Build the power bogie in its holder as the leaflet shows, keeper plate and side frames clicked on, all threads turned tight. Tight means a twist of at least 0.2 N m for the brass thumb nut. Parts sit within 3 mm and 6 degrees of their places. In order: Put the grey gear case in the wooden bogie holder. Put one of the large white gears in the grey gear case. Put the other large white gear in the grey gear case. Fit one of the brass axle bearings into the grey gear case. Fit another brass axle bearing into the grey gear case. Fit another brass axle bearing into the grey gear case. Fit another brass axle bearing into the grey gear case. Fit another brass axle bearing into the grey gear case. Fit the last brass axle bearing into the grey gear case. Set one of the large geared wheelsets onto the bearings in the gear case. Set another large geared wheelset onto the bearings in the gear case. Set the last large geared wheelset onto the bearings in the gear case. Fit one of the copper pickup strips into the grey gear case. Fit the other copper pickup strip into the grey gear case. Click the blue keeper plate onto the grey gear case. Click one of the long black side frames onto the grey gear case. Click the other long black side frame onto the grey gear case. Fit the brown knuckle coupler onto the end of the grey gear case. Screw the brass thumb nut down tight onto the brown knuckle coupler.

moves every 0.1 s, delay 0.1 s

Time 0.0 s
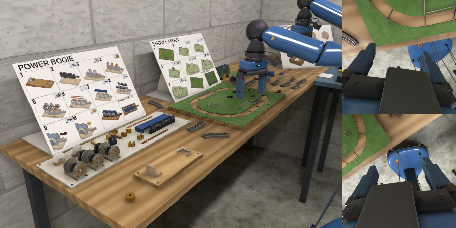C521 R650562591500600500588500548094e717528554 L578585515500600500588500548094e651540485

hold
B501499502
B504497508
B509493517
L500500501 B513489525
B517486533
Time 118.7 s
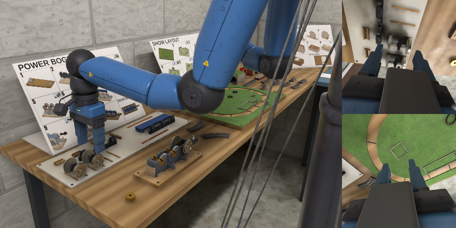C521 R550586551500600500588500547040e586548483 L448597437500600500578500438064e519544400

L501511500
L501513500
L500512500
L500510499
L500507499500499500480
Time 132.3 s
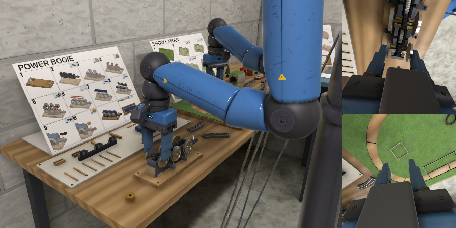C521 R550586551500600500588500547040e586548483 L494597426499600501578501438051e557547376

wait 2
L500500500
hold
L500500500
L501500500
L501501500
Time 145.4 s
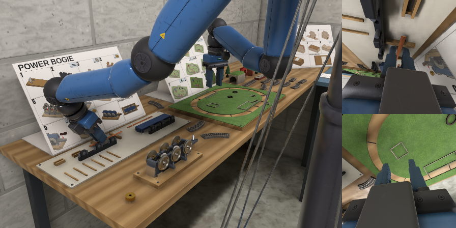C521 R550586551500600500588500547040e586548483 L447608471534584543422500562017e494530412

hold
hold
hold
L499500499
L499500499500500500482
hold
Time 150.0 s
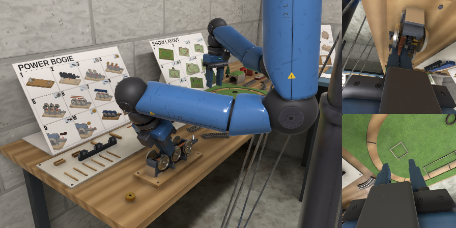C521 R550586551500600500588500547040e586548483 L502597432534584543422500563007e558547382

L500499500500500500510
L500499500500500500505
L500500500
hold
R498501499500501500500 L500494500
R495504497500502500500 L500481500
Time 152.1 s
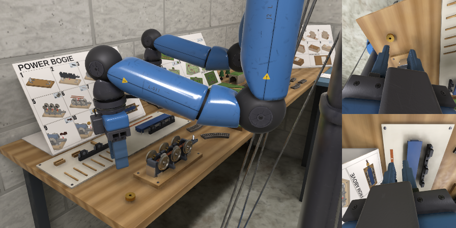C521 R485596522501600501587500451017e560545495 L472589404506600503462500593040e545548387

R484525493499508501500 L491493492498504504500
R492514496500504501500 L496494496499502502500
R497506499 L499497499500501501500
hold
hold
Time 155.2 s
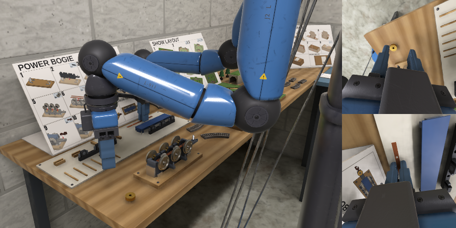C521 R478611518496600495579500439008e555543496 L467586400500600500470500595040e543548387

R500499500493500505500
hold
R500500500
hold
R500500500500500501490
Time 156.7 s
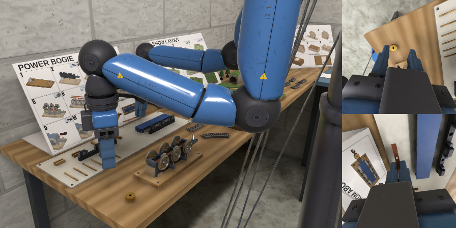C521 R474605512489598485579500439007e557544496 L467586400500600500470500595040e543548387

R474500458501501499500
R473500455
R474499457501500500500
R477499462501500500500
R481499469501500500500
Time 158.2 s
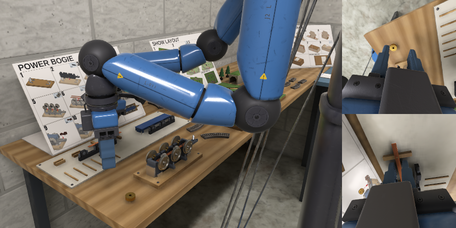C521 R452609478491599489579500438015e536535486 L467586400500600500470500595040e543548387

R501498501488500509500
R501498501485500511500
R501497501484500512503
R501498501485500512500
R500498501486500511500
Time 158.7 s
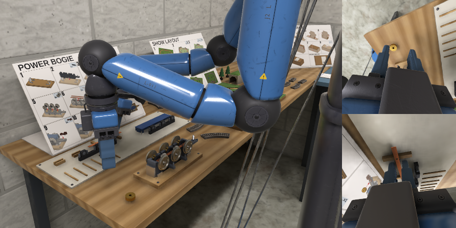C521 R453608478476592469579500438015e545540490 L467586400500600500470500595040e543548387

R500498500491501507500
hold
hold
hold
R500500500
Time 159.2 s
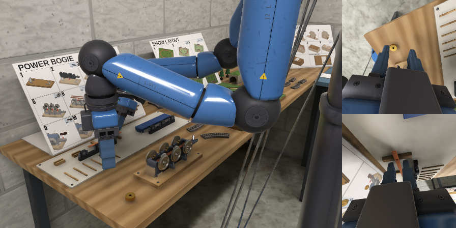C521 R453607478466584457578500438018e550542492 L467586400500600500470500595040e543548387

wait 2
R500486500 L500503504500499499500
R501472501500499500500 L499507510501498498477
R503462504501497499500 L497509518501496497500
R507458509503494498500 L496509527502494495500
R512467517505489497500 L494509538503492493500
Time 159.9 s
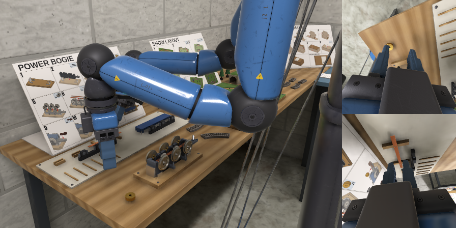C521 R454594479468585457580500440018e552542492 L466590406504600501465500594040e539548388

R518482527507483495500 L493509548505490491500
R524493538510476494500 L492508555506489490500
R530499547513471495522 L491508559506488489500
R534502554516466496500 L491507561507487489500
R537502558519464497500 L491507561508487490500
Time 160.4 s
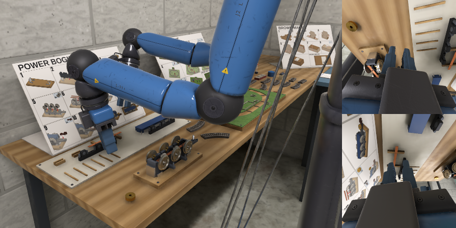C521 R465587496488593464596501472018e549541496 L463594431519598510449501586017e525546395

R537501560519463500500 L491507562509487491500
R537501561518463502500 L491506561509487491500
R536500561516469503500 L491503557509487492500
R535500559512477503500 L491501552508488493500
R534501558507487501500 L492503543507491495500
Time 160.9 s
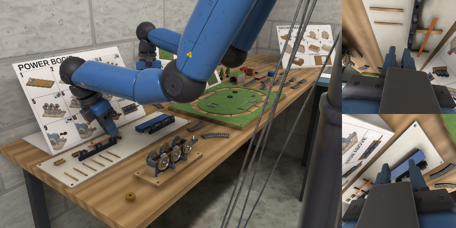C521 R487588531500600496592501540040e559544500 L458598467532589532429501570017e506537409

R534501557 L493507533506493496500
R532500553 L495511522505495497500
R529500547 L496513513503496499500
R524500539 L498509505
R520499531 L500502501
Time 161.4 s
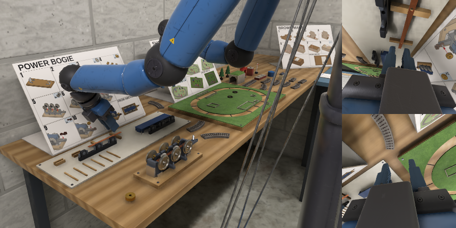C521 R502588557500600500589500546040e562544506 L455603481534584542422501562017e500533414

R513496521
R508494512
R504496505
R501498501500500500500
hold
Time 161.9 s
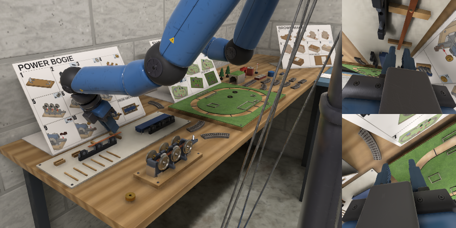C521 R509586567500600500589500546040e563543510 L455603481534584542422500562017e501533415

R500500500
L500500500
L499505500
L499509499
L499509499
L500508500501500500483
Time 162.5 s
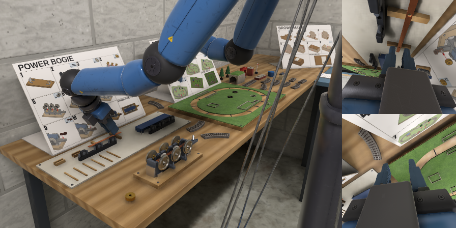C521 R509586567500600500589500546040e563543510 L455605481534584542422500562017e500532415

L500505500
hold
L500499500
hold
hold
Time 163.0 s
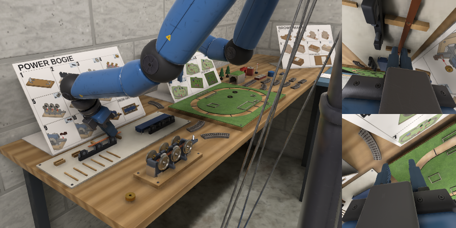C521 R509586567500600500589500546040e563543510 L455608481534584543422500562007e499531415

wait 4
L500497500
L500486500
L501473499
L505462497
L510458494
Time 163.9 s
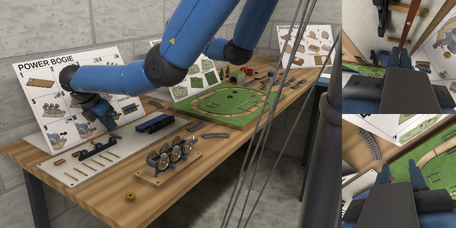C521 R509586567500600500589500546040e563543510 L455599481533584543421499562007e501533414

L519472488
L528489482
L538498475
L546500469
L554500465
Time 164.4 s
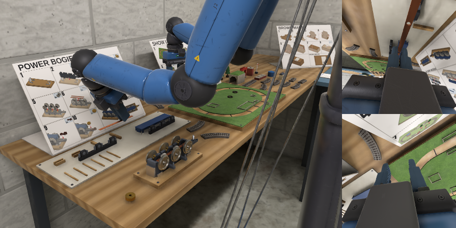C521 R509586567500600500589500546040e563543510 L472589469533584543421499562007e521544401

L557500462
L555500463
L551500467
L542501473499501499500
L532502480
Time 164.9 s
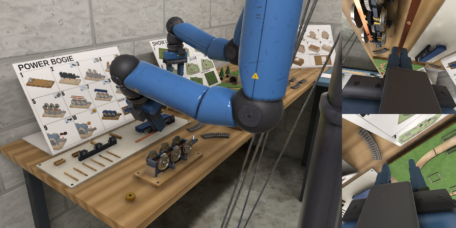C521 R509586567500600500589500546040e563543510 L498589452533584543421499562007e544548387

L521506487
L512510492
L505513496
L502514498
L501509499
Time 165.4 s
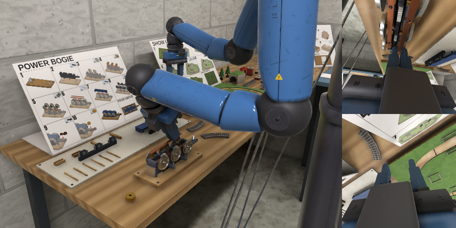C521 R509586567500600500589500546040e563543510 L506595446534584542422500562007e555547380

L500503500
hold
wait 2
L500501500
L499503500
L499504500
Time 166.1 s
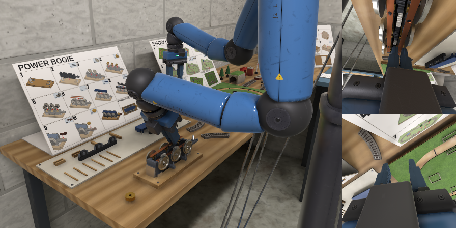C521 R509586567500600500589500546040e563543510 L506596446534584542422500562007e555547380

L500504500
hold
hold
hold
L500500500501500500510
L500500500501500500505
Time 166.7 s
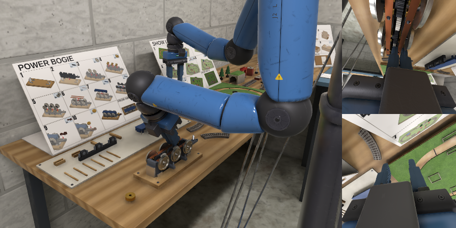C521 R509586567500600500589500546040e563543510 L506597446534584542422500562007e554547380

hold
hold
L500492500
L500479500
L500477502
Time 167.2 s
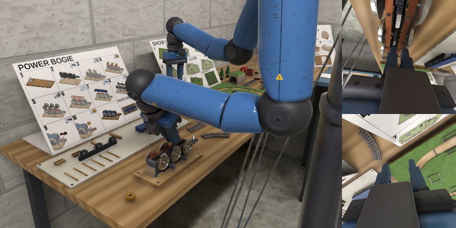C521 R509586567500600500589500546040e563543510 L506593446534584543422500562012e555547380

L500485506
L498493514499500500500
L495497524
L493499535500500500533
L491500544500500501500
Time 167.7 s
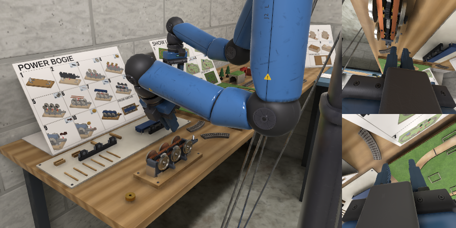C521 R509586567500600500589500546040e563543510 L505589454534584542422500562012e550548382

L490500552499500501500
L489499558
L488499562499500501500
L488500563
L489500560500500501500
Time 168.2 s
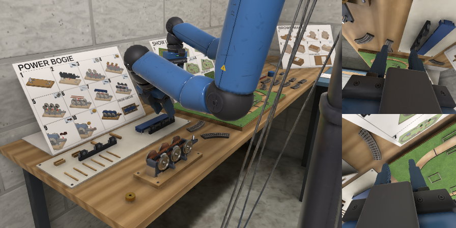C521 R509586567500600500589500546040e563543510 L499589485533586540422500563045e533547399

L489499555500500501500
L490509547
L492526538500499501500
L495531527
L496524517500500501500
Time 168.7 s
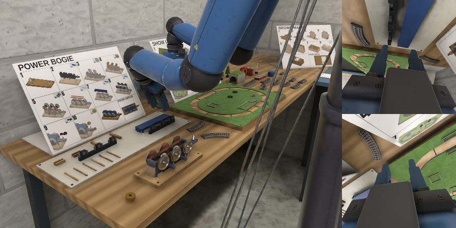C521 R509586567500600500589500546040e563543510 L495596512532586539422500563045e521539421

L498514508
L499506502
hold
hold
L499506499
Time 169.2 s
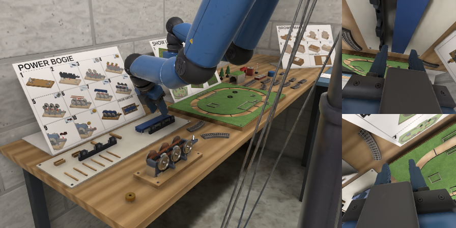C521 R509586567500600500589500546040e563543510 L494602515531586539422500563045e518536426

L499512499
L499512500
L500509500500500500481
L500505499
hold
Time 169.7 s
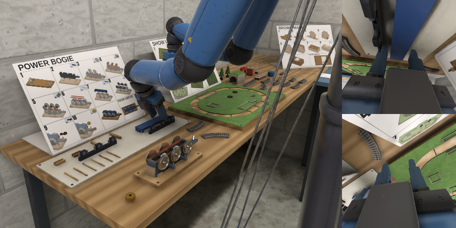C521 R509586567500600500589500546040e563543510 L494607515532586539422500563045e517535427

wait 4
L500500500500500500490
hold
hold
L501498499
L502486495
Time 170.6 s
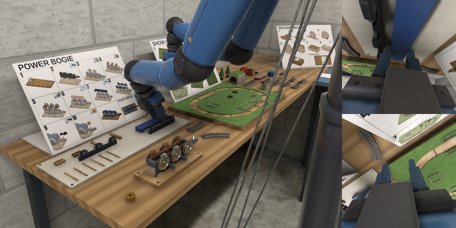C521 R509586567500600500589500546040e563543510 L493607515532586539422500563034e517535427

L502473490
L504462481
L507457471
L510467459
L512482449
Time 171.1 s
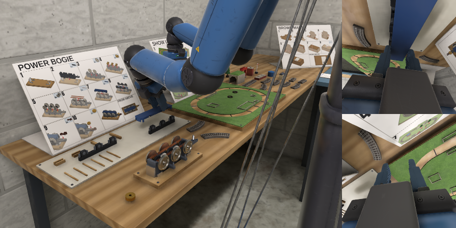C521 R509586567500600500589500546040e563543510 L495592506531587539422499563034e522541417

L514493442
L514498438
L514500437
L515500437
L514500441499500500500
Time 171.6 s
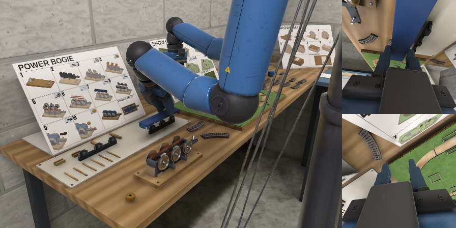C521 R509586567500600500589500546040e563543510 L502587472531586540422499563034e541548389

L513501446
L511503456
L508505466
L505510477
L503513486
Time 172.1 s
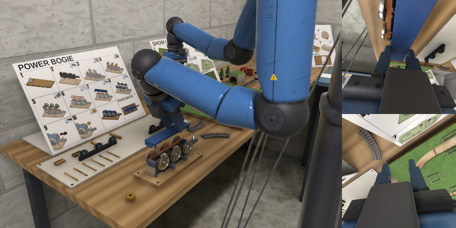C521 R509586567500600500589500546040e563543510 L507588448531587539422499562034e554547380

L502509494
hold
hold
L500500500
hold
L500501500
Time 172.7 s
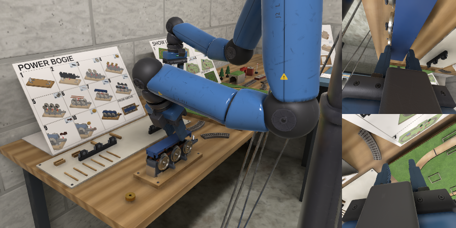C521 R509586567500600500589500546040e563543510 L508591445531587539422500563034e557547378

L500502500500499500500
L500504499
L500505499
L500505500
L500505500
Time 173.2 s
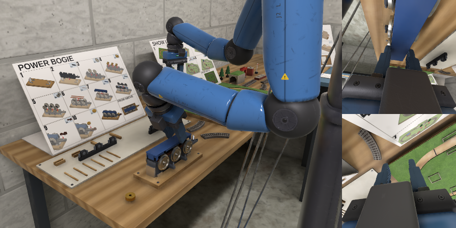C521 R509586567500600500589500546040e563543510 L508594444531587539421500562034e557547378

L500506500
L500506500
L500505500
L500505500
L500506500
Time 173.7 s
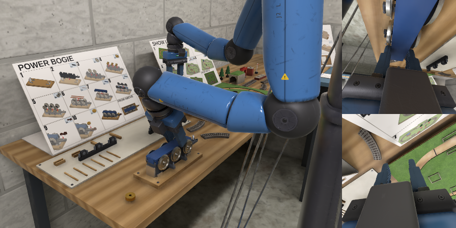C521 R509586567500600500589500546040e563543510 L508596444531587539422500562034e557547378

L500508500500500500500
L500510500
L500511500
L499500500
hold
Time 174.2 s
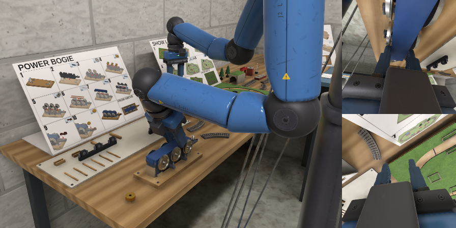C521 R510586567500600500589500546040e563543510 L508597444531586540422500562034e557547379

hold
L500500500
hold
hold
L500500501500500500510
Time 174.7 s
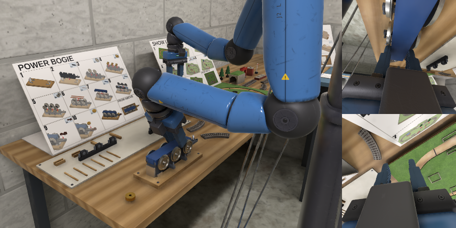C521 R509586567500600500589500546040e563543510 L508597444531586540422500562034e557547378

L500500501500500500506
hold
hold
hold
hold
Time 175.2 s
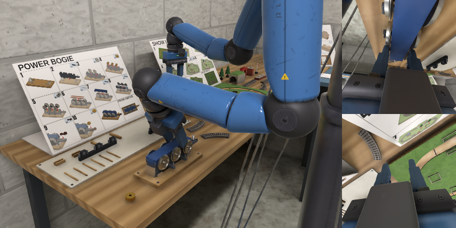C521 R509586567500600500589500546040e563543510 L508597445531586540422500562040e557547378

L500494499
L500481499
L499477500499501500500
L496487501497503502500
L491497501495507504500
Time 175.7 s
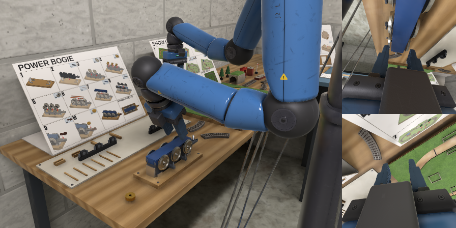C521 R509586567500600500589500546040e563543510 L508590445531587539422500563040e557547379

L484501501493513506500
L476501502491519509500
L468501503490524512500
L462501504491528513503
L458501506494531513500
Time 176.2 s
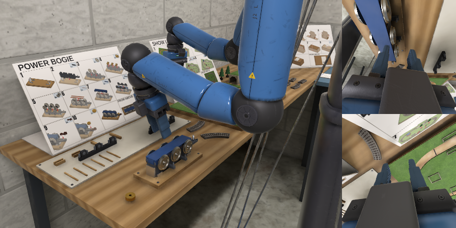C521 R509586567500600500589500546040e563543510 L495590446524596515448500585040e544548386

L456500507496533511500
L456500508498534509500
L456499509499534507500
L456499509500534505500
L457500509501533505500
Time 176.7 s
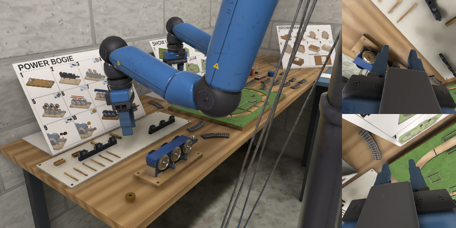C521 R509586567500600500589500546040e563543510 L468590451511599499516500599043e524545403

L460500508502531505500
L465506507502527505500
L472518506502522505500
L480524505502516504500
L488522503502510503500
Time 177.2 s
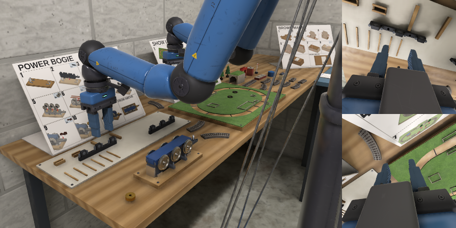C521 R509586567500600500589500546040e563543510 L451597455502600499559500581043e514541409

L493514502502506502500
L498506501
hold
hold
hold
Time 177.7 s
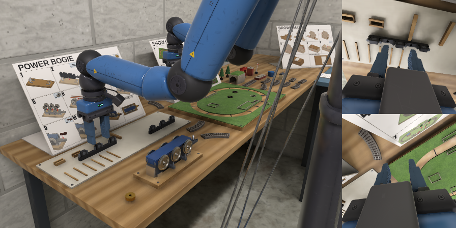C521 R509586567500600500589500546040e563543510 L449601456501600500563499578043e513541409

L501506500
L501512500500499500500
L501513500
L500512500
L500510500
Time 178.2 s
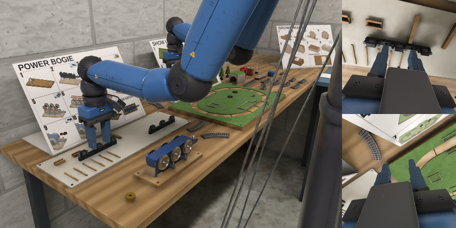C521 R509586567500600500589500546040e563543510 L449605456501600500562500578043e513541409

L500507500500500501482
hold
L501501499500500500500
hold
hold
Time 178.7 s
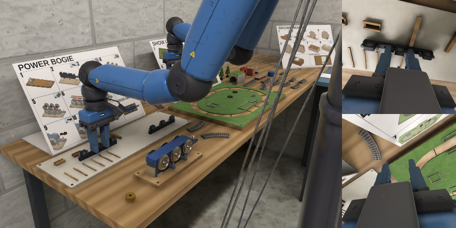C521 R509586567500600500589500546040e563543510 L449608455500600500562500578032e514541409

hold
hold
L500500500500500500490
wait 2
L500497500
L500486500
L501473500
L504462498
L509458496
